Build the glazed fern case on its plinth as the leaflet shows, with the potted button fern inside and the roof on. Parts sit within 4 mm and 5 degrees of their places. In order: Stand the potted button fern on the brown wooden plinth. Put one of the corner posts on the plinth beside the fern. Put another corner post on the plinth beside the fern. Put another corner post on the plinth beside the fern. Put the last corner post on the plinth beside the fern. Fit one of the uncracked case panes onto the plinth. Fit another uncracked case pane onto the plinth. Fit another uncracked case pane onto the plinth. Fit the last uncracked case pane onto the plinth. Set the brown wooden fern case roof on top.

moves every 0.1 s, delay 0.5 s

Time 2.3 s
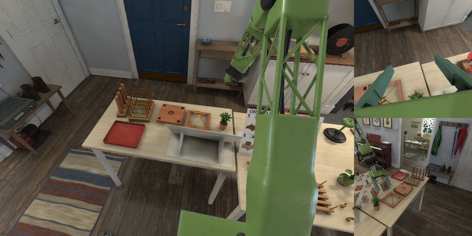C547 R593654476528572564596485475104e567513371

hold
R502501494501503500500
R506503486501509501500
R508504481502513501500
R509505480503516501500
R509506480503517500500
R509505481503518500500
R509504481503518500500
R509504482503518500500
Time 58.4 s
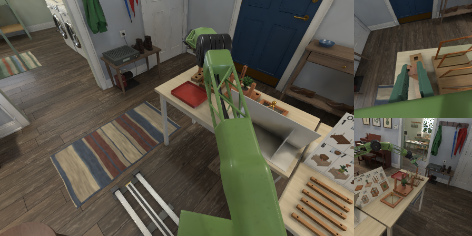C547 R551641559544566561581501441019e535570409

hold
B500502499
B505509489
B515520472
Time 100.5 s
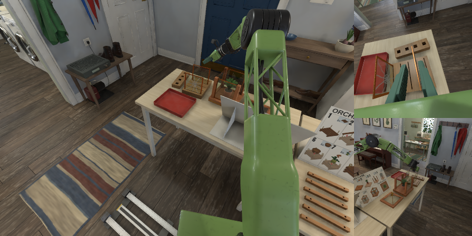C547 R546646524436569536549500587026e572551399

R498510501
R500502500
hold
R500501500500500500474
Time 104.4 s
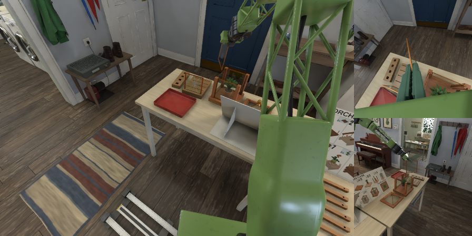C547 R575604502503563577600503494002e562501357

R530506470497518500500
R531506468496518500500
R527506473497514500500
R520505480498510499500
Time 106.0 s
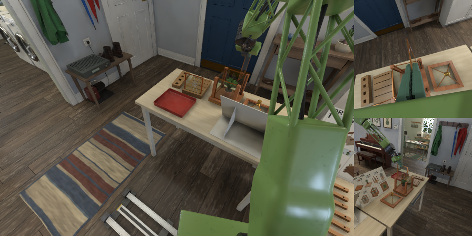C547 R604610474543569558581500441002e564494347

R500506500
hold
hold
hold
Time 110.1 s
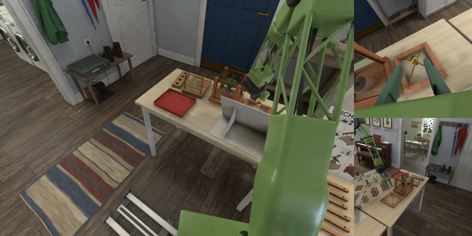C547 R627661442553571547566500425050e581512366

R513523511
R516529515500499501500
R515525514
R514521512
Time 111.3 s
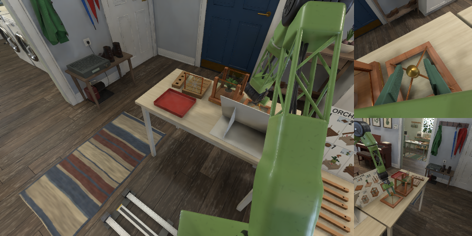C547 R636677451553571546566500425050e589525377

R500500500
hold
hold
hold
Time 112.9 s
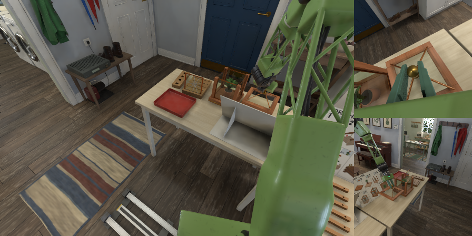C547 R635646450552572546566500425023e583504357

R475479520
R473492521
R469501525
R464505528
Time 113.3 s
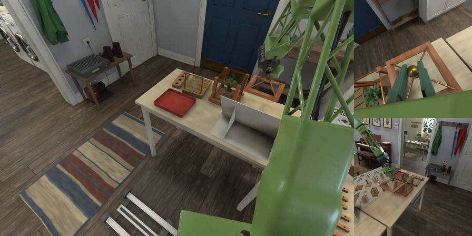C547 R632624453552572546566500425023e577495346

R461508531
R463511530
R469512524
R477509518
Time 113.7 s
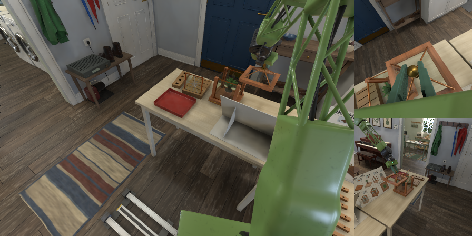C547 R621617462553572546566500425023e570495349

R488505509
R496501503
hold
hold
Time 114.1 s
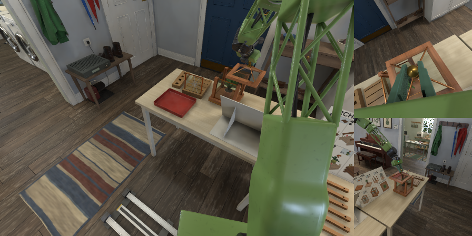C547 R605621475553572546566500424023e562502359

R491502506
R483503511
R482505513
R487504510
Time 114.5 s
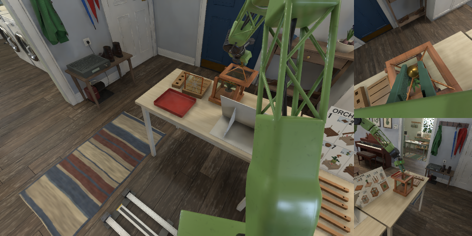C547 R601623479553571546566500425023e560504361

R492506505
R496508502
R499509501
R500510500
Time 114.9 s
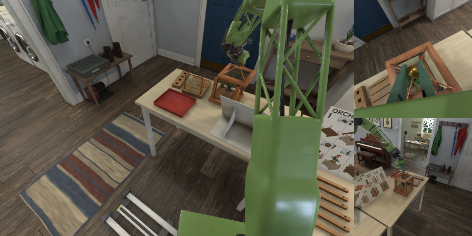C547 R596624482553572546566500425023e557506364

R499506499
hold
hold
hold
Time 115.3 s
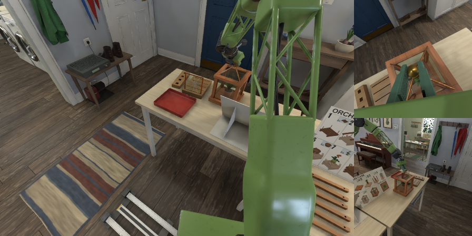C547 R593628484553571546566500425023e556508367

R500501500500500500527
hold
hold
hold
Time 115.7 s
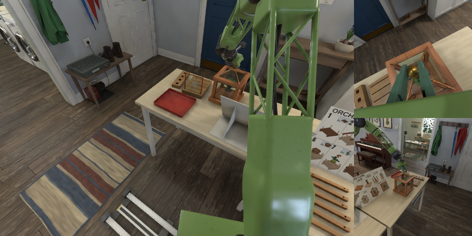C547 R593630484553571546566500425023e556509367

hold
hold
R497495497
R491487492
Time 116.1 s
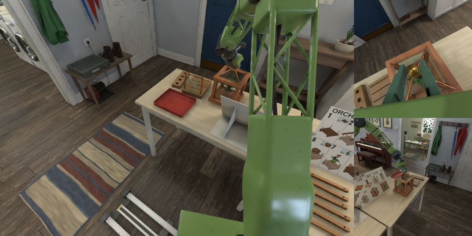C547 R593630484553571546566500425046e556509367

R483479485
R477475480
R474474476
R472475475
R471477475
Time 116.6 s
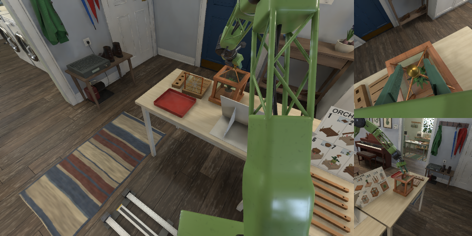C547 R592629483553571546566500425050e555507365

R472478476
R477482479
R483486485
R489492491
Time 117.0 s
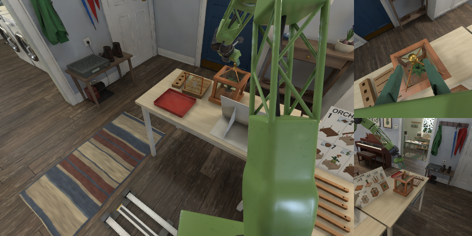C547 R582618474553571547566501425050e549498354

hold
hold
R500500500
hold
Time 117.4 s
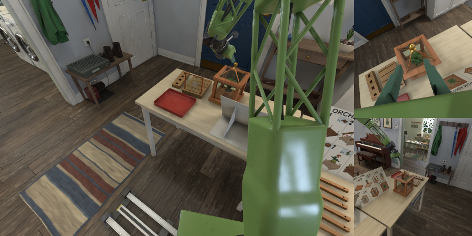C547 R571609465553571547566501425050e544491345

hold
hold
hold
hold
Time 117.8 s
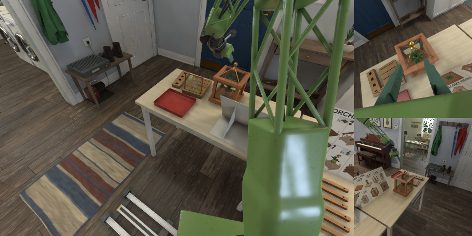C547 R569608463553571546566500425050e543491343

hold
hold
hold
hold
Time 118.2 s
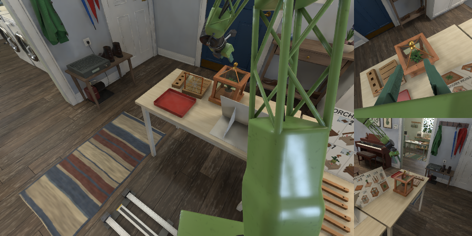C547 R569608463553571546566500425050e543491343

hold
hold
hold
hold
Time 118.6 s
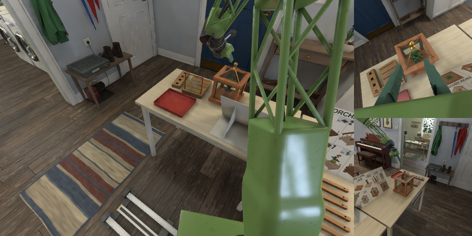C547 R569608463553571546566500425050e543491343

done
